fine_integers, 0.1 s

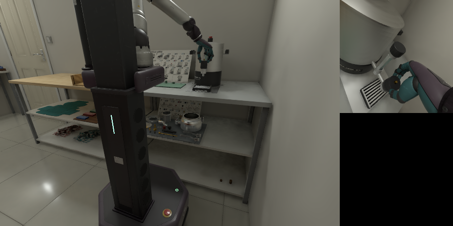R 491 -230 978, 0 1 -100, 50 -86 0, 34, tips 15 22 124, 24 71 125, 6 70 125, -10 43 56, -22 42 51. Base. Camera -598 -419 1044, 86 35 -37, 37 -93 -2
49084,-23026,97750,-30286,-8202,-91,3352,1514,2198,12392,2400,7078,12516,622,7022,12498,-990,4288,5610,-2210,4187,5110,0,0,0

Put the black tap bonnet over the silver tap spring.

49063,-23055,97168,-30261,-8194,-68,1901,1604,3900,12000,2274,6124,12313,611,6274,12274,-999,4310,5607,-2178,4193,5109,13,-11,-2
